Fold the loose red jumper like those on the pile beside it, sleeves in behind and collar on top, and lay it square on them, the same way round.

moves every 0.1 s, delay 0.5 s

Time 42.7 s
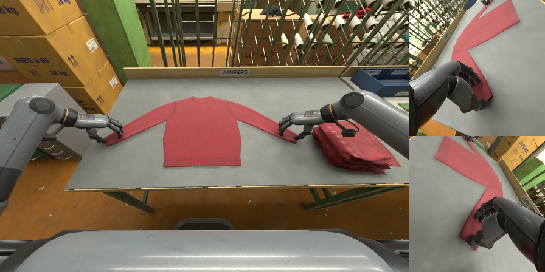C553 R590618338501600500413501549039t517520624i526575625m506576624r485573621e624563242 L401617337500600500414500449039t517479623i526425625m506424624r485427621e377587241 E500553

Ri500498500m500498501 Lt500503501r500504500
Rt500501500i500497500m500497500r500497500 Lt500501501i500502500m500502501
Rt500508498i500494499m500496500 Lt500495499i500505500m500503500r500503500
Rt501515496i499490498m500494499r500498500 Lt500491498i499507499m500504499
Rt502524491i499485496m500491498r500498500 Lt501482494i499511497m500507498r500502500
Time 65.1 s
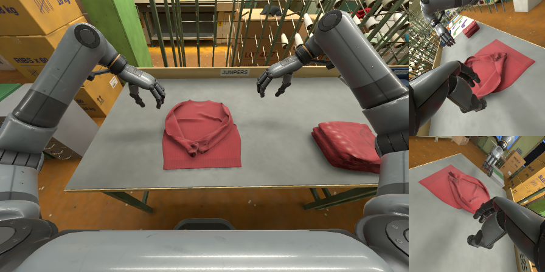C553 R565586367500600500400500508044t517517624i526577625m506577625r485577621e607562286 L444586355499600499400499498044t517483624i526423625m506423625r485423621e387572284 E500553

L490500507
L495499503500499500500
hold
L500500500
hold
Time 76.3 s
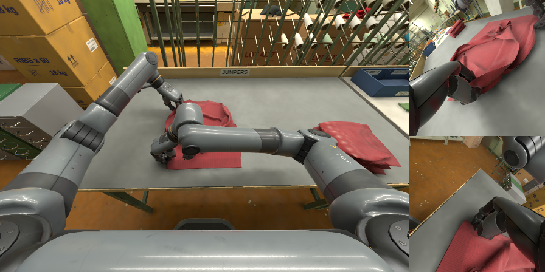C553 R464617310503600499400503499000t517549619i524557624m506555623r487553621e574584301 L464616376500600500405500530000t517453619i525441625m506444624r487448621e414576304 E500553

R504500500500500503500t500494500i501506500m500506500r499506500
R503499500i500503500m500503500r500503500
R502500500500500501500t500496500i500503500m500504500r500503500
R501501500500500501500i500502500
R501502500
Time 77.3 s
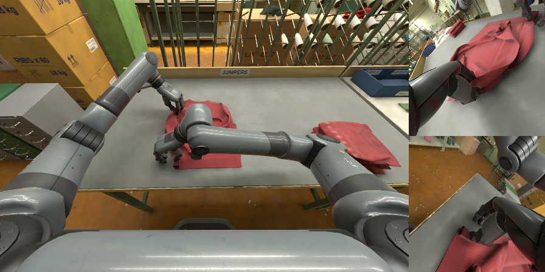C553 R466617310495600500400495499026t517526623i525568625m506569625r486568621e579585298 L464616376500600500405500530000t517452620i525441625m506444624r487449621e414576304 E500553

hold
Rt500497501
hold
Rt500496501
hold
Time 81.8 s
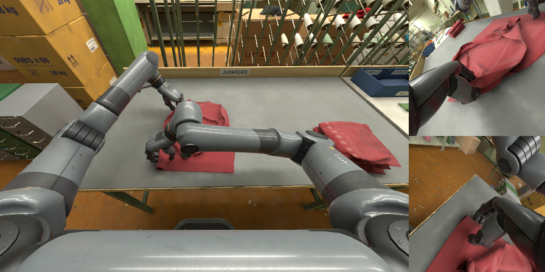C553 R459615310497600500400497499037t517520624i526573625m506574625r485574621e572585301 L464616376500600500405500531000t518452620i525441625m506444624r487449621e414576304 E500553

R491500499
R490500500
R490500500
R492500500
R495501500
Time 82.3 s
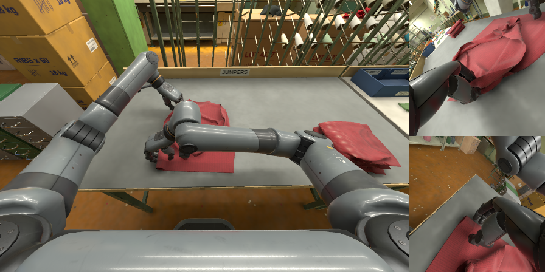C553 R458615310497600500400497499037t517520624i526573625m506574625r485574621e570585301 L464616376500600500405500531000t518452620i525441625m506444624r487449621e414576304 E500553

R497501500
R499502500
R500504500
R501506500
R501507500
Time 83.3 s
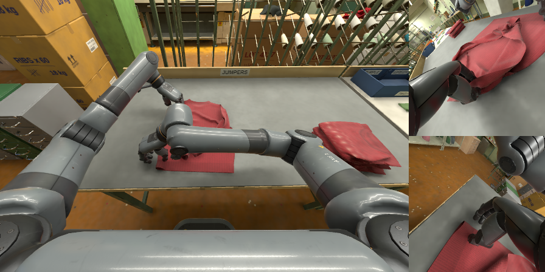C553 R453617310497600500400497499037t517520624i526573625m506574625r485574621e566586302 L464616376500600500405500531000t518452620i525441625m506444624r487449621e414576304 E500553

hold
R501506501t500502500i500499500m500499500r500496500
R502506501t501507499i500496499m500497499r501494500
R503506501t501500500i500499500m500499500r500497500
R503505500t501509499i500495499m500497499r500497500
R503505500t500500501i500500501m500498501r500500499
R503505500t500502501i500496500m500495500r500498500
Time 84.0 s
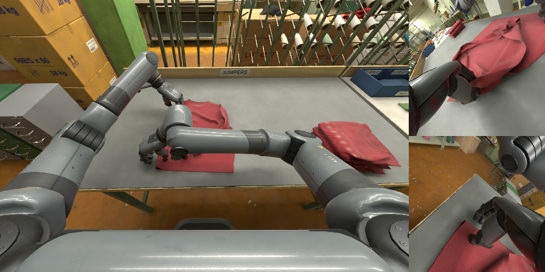C553 R453618310497600500400497499037t516520623i526573625m506574625r485573621e565586302 L464616376500600500405500531000t518452620i525441625m506444624r487449621e414576304 E500553

R502505500t500501501
R503505500t500504499i500496499m500498499r500496500
R503505500t501517495i499490497m500495498r500495500
R503505500t500501501i500496500m500496500
R503504500t500498502i500499501
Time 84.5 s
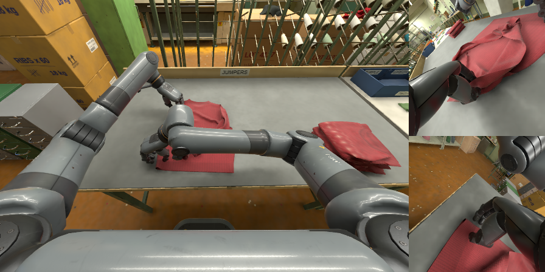C553 R454618310497600500400497499028t517526623i526570625m506570625r486568621e567586302 L464616376500600500405500531000t518452620i525441625m506444624r487449621e414576304 E500553

Rt499495503i500501502m500497501r500498500
R503504500t499497502i500498501r500498500
R504504500t501508498i499493498m500496499r500496500
R504504500t503522491i499484494m500492497r500495500
R504504500t504530484i498480491m500489495r500495500
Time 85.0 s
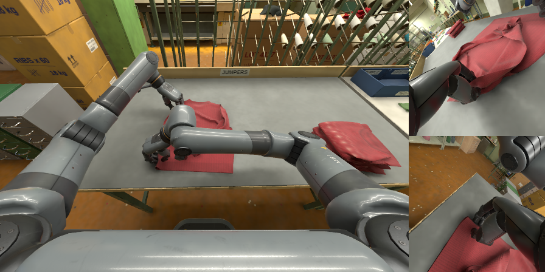C553 R455618310497600500400497499010t517536621i525562623m506564624r486563621e568586301 L464616376500600500405500531000t518452620i525441625m506444624r487449621e414576304 E500553

Rt504526486m500490496
R502502500t504525486r500498500
R503502500i499483492
R503502500t504525486i498482492m500490496r500498500
hold
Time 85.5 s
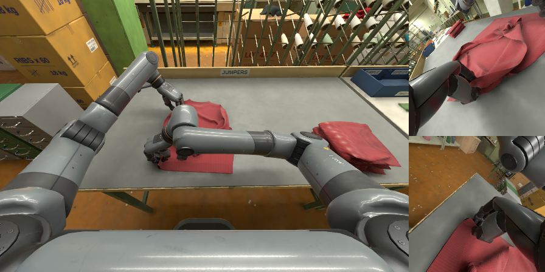C553 R457618310497600500400497499000t518542620i524557623m506559623r486558621e570586301 L464616376500600500405500531000t518452620i525441625m506444624r487449621e414576304 E500553

R502502500i498481492
Rt505525487m500490496r500499500
hold
Rt505526486i498480491r500499500
Rm500489495r500499500
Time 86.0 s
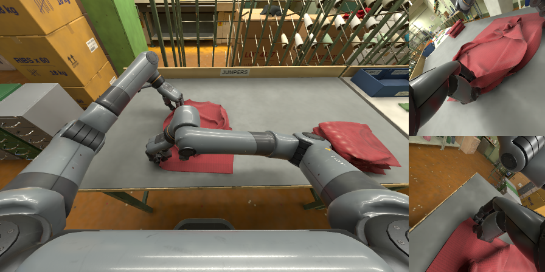C553 R458618310496600500400496499000t517544619i524558623m506558623r487555621e571586300 L464616376500600500405500531000t518452620i525441625m506444624r487449621e414576304 E500553

Ri498479491r500499500
Rr500499500
R500501500t505526485 L500499500500499501500
R501500500r500499500 L500497501
R501498500t505527485 L501495503501499501500
R501496500m500489495 L502493504501499501500
R502495499500500501500 L502492504500498502500
R502494499i498479490m500488495 L502491505500498502500
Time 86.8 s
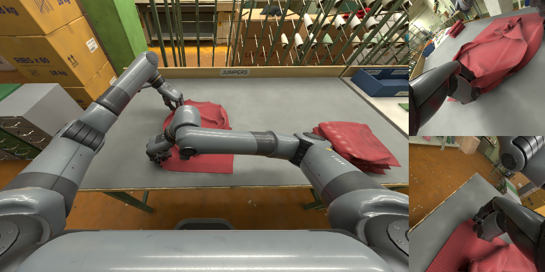C553 R458618310496600500400496499000t517545620i524557624m506557624r487553621e571586300 L464616376500600500405500530000t518452620i525441625m506444624r487449621e414576304 E500553

R502493500500500501500 L503491507501498502500
R503493500500500501500r500499500 L504490508501498502500
R504493499500500501500i498478490 L504490508501498502500
R505492499500500501500 L505490508501498502500
R505492499500500501500t505528484 L506490509501497502500
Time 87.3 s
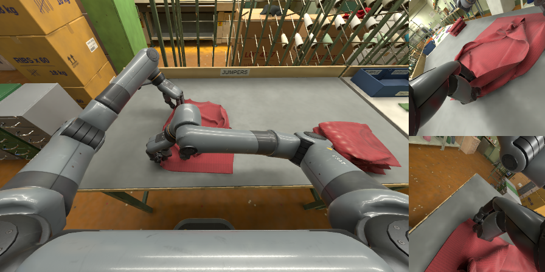C553 R459617310496600500400496499000t517545620i524557624m506557624r487552621e572586300 L465612378497600500404497528000t518452620i525441625m506444624r487449621e415574305 E500553

R505493499500500501500m500488494 L506490509500497503500
R506493500500500501500 L507490509500497503500
R507493500500500501500 L508491509501497503500
R507494499499500502500 L508492508501498503500
R508494499 L509493507501498503500
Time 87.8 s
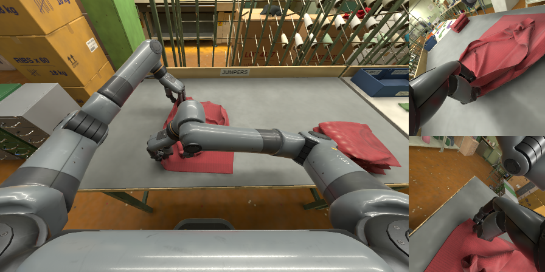C553 R461612310494600500400494499000t517545620i524557624m506557624r487551621e574585300 L467607382494600502403493524000t518452620i525441625m506444624r487449621e419570308 E500553

R508495499500500501500 L510494507501497503500
R508496498500500501500 L509496507501497503500
R508498498500500501500 L509497507501497503500i498525489
R508498498500500501500 L510499506501497503500
R508499499500500502500 L510500504501497503500r500501500
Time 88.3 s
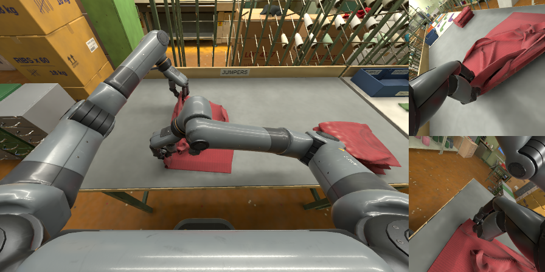C553 R464609310491600499400491499000t516545620i524557624m506557624r487551621e579584299 L471602387488599502403488519000t518452620i525441625m506445624r487449621e426564312 E500553

R508500499 L509502503501497503500
R508502498 L508503502501497503500
R507503498500500501500 L509504501501497502500
R506503498 L508505501501497502500
R506504498499499501500 L507507501500497503500
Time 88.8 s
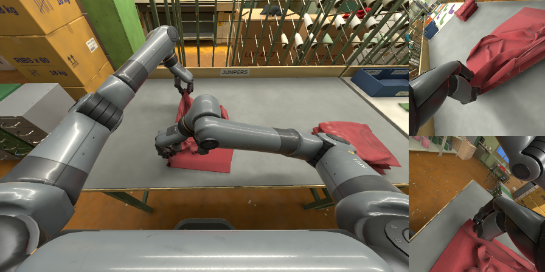C553 R469607310489599500401489500000t516545620i524557624m506557624r487551621e584584296 L476601390482598502402482513000t518452620i525441625m506445624r487449621e432561313 E500553

R505505498499499502500 L506507501500497503500
R504505498 L506507501501498502500
R504505498500500501500 L505508501501498502500
R503506498 L504509501500498502500
R502506498500500501500 L503508501500498502500
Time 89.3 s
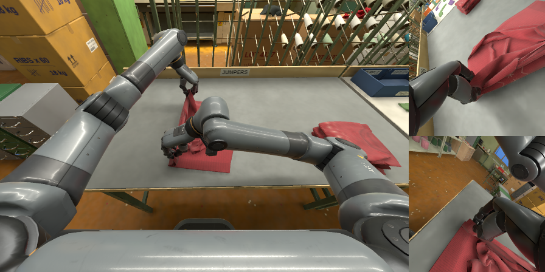C553 R473608309487599500401487499000t516545620i524557624m506557624r487551621e588584293 L480603390477597502403477507000t518452620i525441625m506445624r487450621e435562314 E500553

R502505498 L502508501501498502500
R502505498 L502507500501498502500
R501505498499500501500 L502506500500498502500
R500504498 L501506501
R500503499500500501500 L501505501501499501500
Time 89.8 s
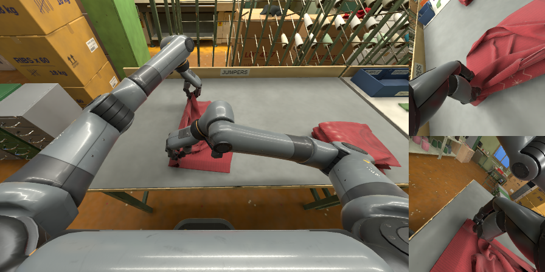C553 R475611309485599500401485499000t516545620i524557624m506557624r487551621e591586290 L483607390473596500404473503000t518452620i525441625m506445624r487450621e438563314 E500553

R500502499 L500503501
R500501498
hold
hold
R499501499 L499500501
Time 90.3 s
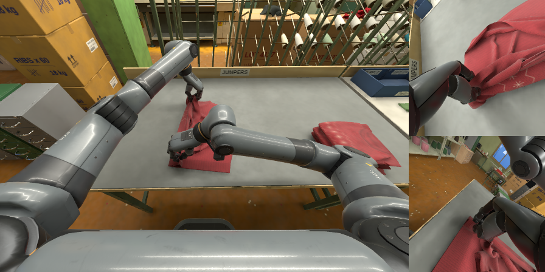C553 R476613309483599499401483499000t516545620i524557624m506557624r487551621e592587288 L484611390470595500405470500000t518452620i525441625m506445624r487450621e439564313 E500553

R497502499 L498501501500501500500
R496502498500501500500 L496501500
R495502498500502500500 L495501500500502500500
R495503498 L494501500
R495503499499501500500 L495501501
R495502499499501500500 L496501501501501500500
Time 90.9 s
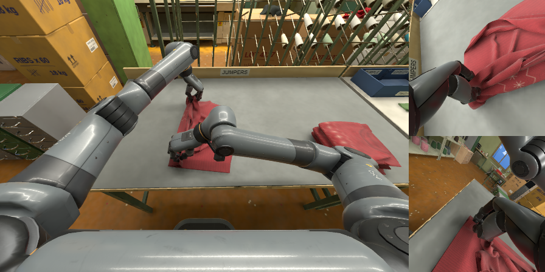C553 R476614309483599500401483499000t516545620i524556624m506557624r487551621e592587288 L484612391469595500405469499000t518452620i525441625m506445624r487450621e439564313 E500553

R497501498500501500500 L497501501
R499501498 L498501500500501500500
L500500500t504474485
R501500498t504520490i499484493m500491496r500501500 L503500501t503482491i498519492m500508496r500498500
R502500498t502503499i500495498m500498499r499506500 L504500501t501499500i499509497m500502499r499494500
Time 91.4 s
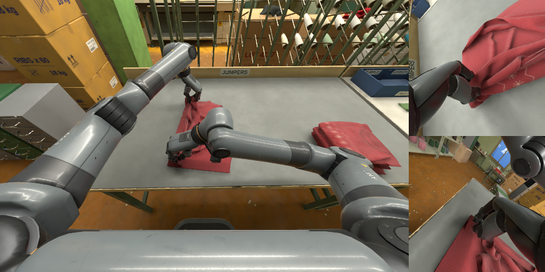C553 R473615309483599500401483502000t516545620i524557624m506557624r487551621e590589289 L481612390469595500405469502000t518452620i525441625m506445624r487450621e438565313 E500553

R503500498t501489503i500504500m500504500r499508500 L504500501t499514503i500499499m500494500r499492500
R503500498t501489503i500503500m500503500 L505499501t499513504i500501499m500497500r499493500
R504500498t501483503i501508501m500508500r499509500 L505499501t499520503i501494499m500491499r499491500
R505500500t500493501i500504500m500503500r500504500 L506500500t499509502i500497500m500497500r500496500
R504499500t500492500i501507500m500507500r499508500 L506500500t500508500i501492500m500493500r499492500
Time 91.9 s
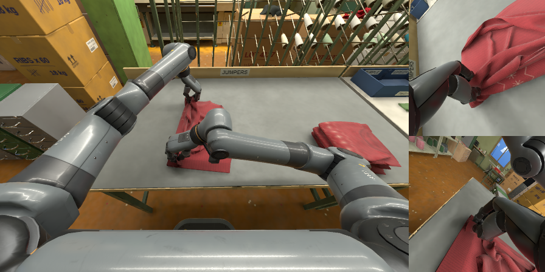C553 R473615309483599500401483502000t516545620i524557624m506557624r487552621e590589288 L482613390469595501405469503000t518453620i525441625m506445625r487449621e439565313 E500553

R504499500t500499500i500501500m500501500r500502500 L505499500t500501500i500497501m500498501r500497500
R504499500t500495500i501506500m500506500r499506500 L503499500t500505499i501493500m500493500r499492500
R504499500t500498500i500502500m500502500r500502500 L503499499t500501500i500498500m500498500r500498500
R503497500t500495500i500505500m500505500r500505500 L503497499500500499500t500506500i501494500m500493500r499493500
R503493500t500498500i500502500m500502500r500502500 L502493499t500502500i500498500m500498500r500498500
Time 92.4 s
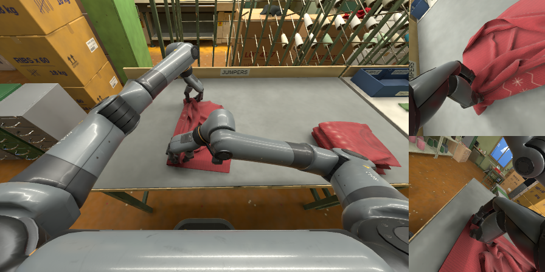C553 R476615308483599500401483502017t517529624i525563625m506563624r486563621e592588287 L485612391469595501405469503018t517471624i525438624m506437624r486438621e441564314 E500553

R503488500500500499500t500496500i500504500m500504500r500504500 L501489500500499498500t500506500i501495500m500494500r500494500
R503484500t500498500i500502500m500502500r500502500 L502485499500498498500t500502500i500499500m500499500r500499500
R502481499500500499500t500497500i500503500m500503500r500503500 L502482499500498498500t500505500i500496500m500496500r500496500
R503481499500500498500e501487508 L501481499500499497500t500502500i500498500m500498500r500498500e492493501
R503482500500500498500t500498500i500502500m500502500r500502500 L500482498500499497500t500503500i500497500m500497500r500497500
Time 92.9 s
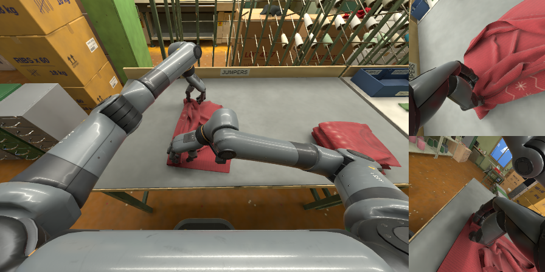C553 R477614308483599500401483502028t517524624i526569625m506569624r485569621e594587286 L487611391470595501405470503029t517476624i526430625m506430625r485430621e442563314 E500553

R504483500t500498500i500502500 L499484497500499497500i500498500
R507484502500500498500m500501500 L498486496500499497500
R512486503t500498500m500501500r500501500 L496487495500499497500
R518486505500500498500t500499500 L492488492500499497500
R523486508500500498500t500499500i500501500m500501500r500501500 L489488489500499497500
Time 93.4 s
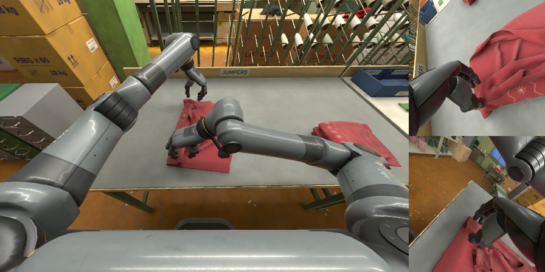C553 R479605308485599500401485502035t517521624i526573625m506573625r485573621e594581290 L487602390474596501404474500039t517481623i526426625m506426625r485425621e438561314 E500553

R526486510500500498500 L486487487500499497500
R530487511499500498500t500499500m500501500r500501500 L484488485499499497500
R533488513499500498500 L482489484499499496500
R535489515500500497500 L481490483500499496500i500501500m500501500r500501500
R535490516500500497500 L480491483500499497500
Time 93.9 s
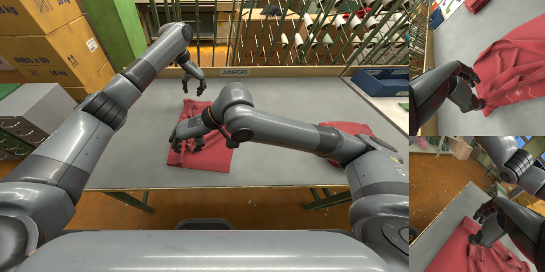C553 R486596310489599500401489503039t517519624i526574625m506574625r485574621e600575289 L485595387479598500402479498041t516482624i526424625m506424625r485424621e429563313 E500553

R534491516 L480492483499500497500
R533494516500500498500 L481494483499500497500
R531496517 L482496483500500497500t500499500
R529497519499500498500 L482497483500500498500
R530498521499500498500 L481498483499500498500
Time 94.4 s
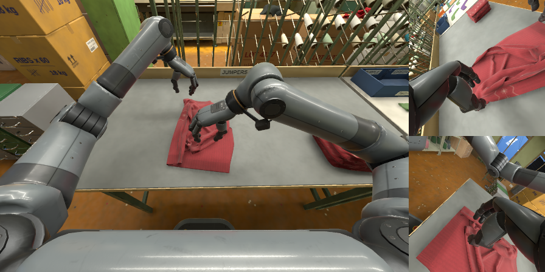C553 R504590317492600500400492503040t517518624i526575625m506575625r485575621e609568280 L475589378486599500401486496041t516482624i526425625m506425625r485424621e415568307 E500553

R531498525500500498500 L480499482499500497500e478504483
R532498528500500498500 L479499480500500497500
R533498531500500498500 L477498478500500498500
R532499532500500498500 L476498478499500498500
R532499533500500498500 L477499479499500498500
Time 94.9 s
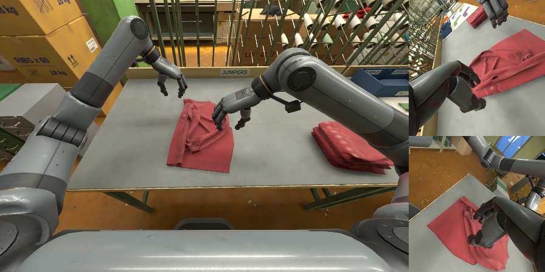C553 R522587327495600500400495503041t517518624i526575625m506576625r485575621e614564274 L465586369491600500401491496040t517481624i526425625m506425625r485425621e403572300 E500553

R531499533 L478500480500500497500r500501500
R529499531500500498500 L480499481t500499500i500501500m500501500
R525499528e493494512 L481499482499500498500
R522500525 L484499484
R519499521 L487499487500500499500
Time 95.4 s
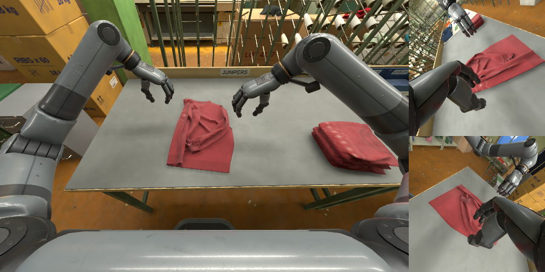C553 R540586343498600499400498502041t517518624i526575625m506576625r485575621e613563277 L453586358495600500400496496040t517481624i526425625m506425625r485425621e391574288 E500553

R513500515501501499500 L490500491500500499500
R508500509 L494500494
R504500504
hold
R499499500 L499500500
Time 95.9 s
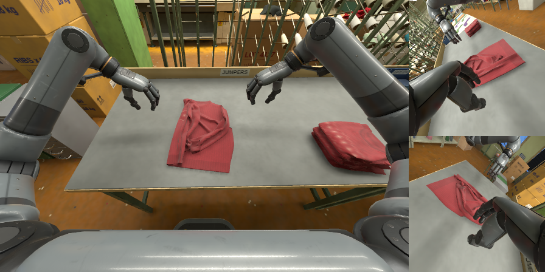C553 R555586358499600499400499502041t517518624i526575625m506576625r485575621e609562283 L443585348499600500400499496038t517481624i526426625m506426625r485426621e383575278 E500553

R499499500
hold
hold
L503500498
L506500496
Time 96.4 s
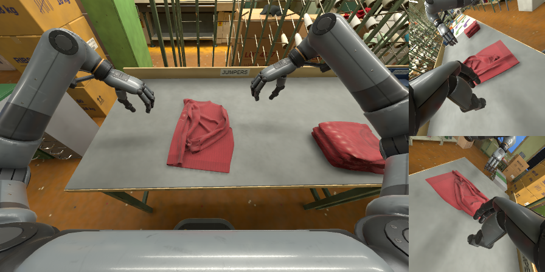C553 R558586362500600500400500503041t517518624i526575625m506576625r485575621e608562284 L440586346500600500400500496038t517481624i526426625m506426625r485426621e382575276 E500553

L511501493500501500500
L515501490
L520501488500502500500
L523502486500502500500
R498501501500499500500 L527502484500502500500
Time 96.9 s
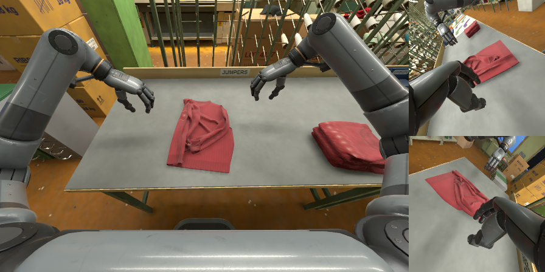C553 R557586362500600500400500503041t517518624i526575625m506576625r485575621e608562284 L441586345500600500400500496038t517481624i526426625m506426625r485426621e382576275 E500553

R496501501t500499500i500501500m500501500r500501500 L529503482500502500500
R493502502 L531503481500502499500
R489503503 L533503480499503499500
R485504505500499500500 L534503480500503500500
R483505506t500499500i500501500r500501500 L534504481500503500500
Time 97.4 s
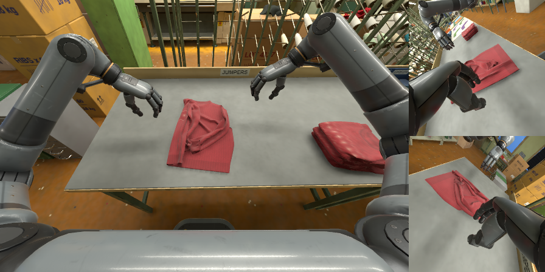C553 R557586362500600500400500503041t517518624i526575625m506576625r485575621e608562285 L451586339500600500400500499038t517480624i526426625m506426625r485426621e383578275 E500553

R481506506500498500500 L534504482500503500500
R480507506m500501500 L534504482
R479507506500499500500 L532504484500502499500
R478507507500499500500t500499500i500501500m500501500r500501500 L530505486500503499500
R478507507501498500500 L530506487500503500500
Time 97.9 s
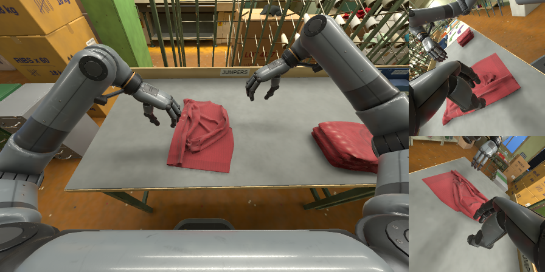C553 R552588364500600499400500501042t517517624i526576625m506576625r485576621e604563288 L468588328500600500400500504038t517480624i526426625m506426625r485426621e386580279 E500553

R479508507t500499500m500501500 L531507488500503500500
R480508507500499500500 L532508488500502499500
R480508506500499500500 L534510488500502499500
R482509505 L534512489500503499500
R485508504500499500500t500499500i500501500r500501500 L533513489500503499500
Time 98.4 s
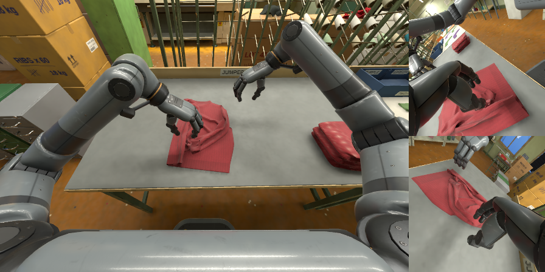C553 R540592368501600499400501499044t516517624i526577625m506577625r485577621e598565294 L486591319500600500400500508038t517480624i526426625m506426625r485426621e393583286 E500553

R488508503 L531513490500503499500
R490508503 L528513492
R492508502 L523513494501501499500
R493508501 L517513495501501499500
R494510501 L513513496
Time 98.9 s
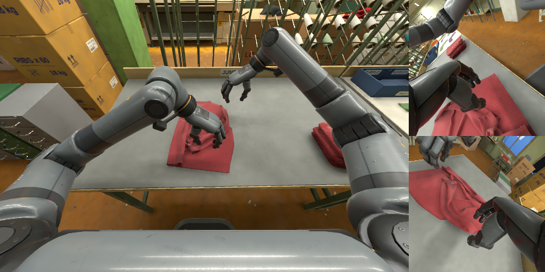C553 R530596371501600499400501496045t516516624i526578625m506578625r485578621e591567299 L504596312500600500401500513038t517480624i526426625m506426625r485426621e404586293 E500553

R495511501e499501500 L511513497500500499500
R496511501 L509514498
R497510501 L508514498500500499500
R496510500 L506514498500500499500
R497508500 L505512499
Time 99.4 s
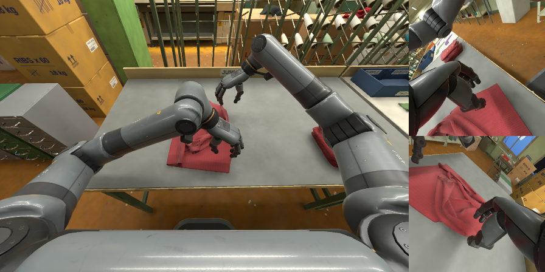C553 R525601372501600499400501496046t516515624i526578625m506578625r485579621e588569300 L517603308501600500401501517038t517480624i526426625m506426625r485426621e412589296 E500553

R498505500 L504509499500500499500
R499503500 L503506499
hold
hold
hold
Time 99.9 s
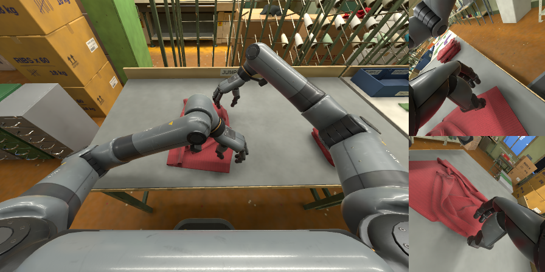C553 R523607373501600499400501496046t516515624i526578625m506578625r485579621e587570300 L521611307503600500401503516038t517480624i526426625m506426625r485426621e414593294 E500553

R500500500
hold
R500502500 L500501500
R500503501 L500502500500501500500
R500506501 L500504500
R500508501 L501505500500501500500
R500510500 L501505500500501500500
R500510501 L501505500500501500500
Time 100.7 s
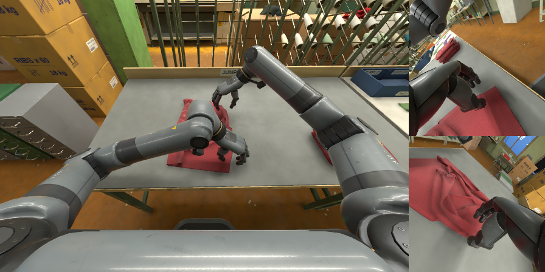C553 R522608373501600499400501496046t516515624i526578625m506578625r485579621e587571300 L522613307503600500401504517038t517480624i526426625m506426625r485426621e414594294 E500553

R501510501 L501506500500501500500
R501509500 L501505500500501500500
R500507500 L501506500500501500500
R500505501
L500506501
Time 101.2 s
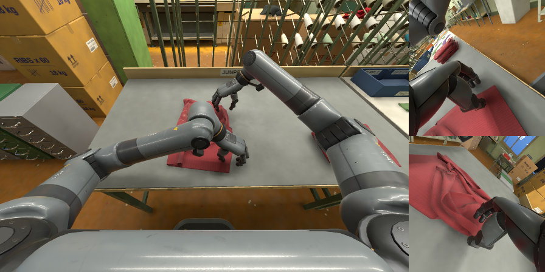C553 R522612373501600499400501496046t516515624i526578625m506578625r485579621e586573300 L523615307503600499402503518038t517480624i526426625m506426625r485426621e415594293 E500553

Lt500498500
hold
Lt500497500
R501500501
hold
